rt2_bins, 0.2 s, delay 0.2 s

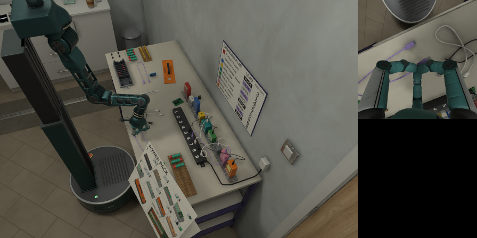R 333 -173 39, 5 15 -99, 78 61 13, 0, tips 0 -9 136, 6 4 132, -8 4 136. Base. Camera 221 -1145 1298, 22 60 -77, 94 -34 1

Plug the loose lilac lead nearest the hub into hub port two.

0 128 128 129 127 128 128 255 128 128 128 127 128 128 128 128 128 128 128 128
